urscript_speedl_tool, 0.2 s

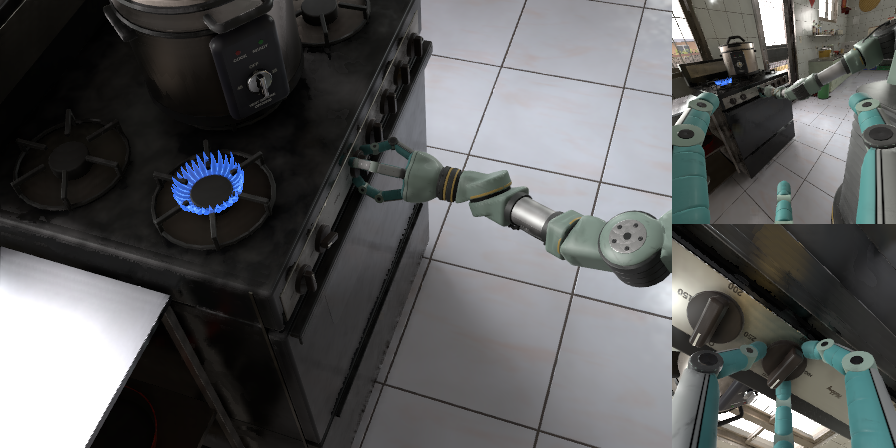R -77 1115 960, -93 0 36, -36 13 -93, 43, tips 0 -29 146, 26 15 146, -26 14 146. L 411 927 196, -32 7 94, 86 -38 32, 142, tips 0 82 147, 71 -41 147, -71 -41 147. Camera 1948, -9 80 60, 99 11 0

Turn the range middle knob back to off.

speedl(in_tool([-0.005, 0.002, -0.007, 0.00, 0.02, 0.21]), a=5) # right
rq_move(204) # right
set_thumb([0.000, 0.000, 0.000]) # right
set_index([0.000, 0.000, 0.000]) # right
set_middle([0.000, 0.000, 0.000]) # right
speedl(in_tool([0.000, 0.000, 0.000, 0.00, 0.00, 0.00]), a=5) # left
rq_move(0) # left
set_thumb([0.000, 0.000, 0.000]) # left
set_index([0.000, 0.000, 0.000]) # left
set_middle([0.000, 0.000, 0.000]) # left
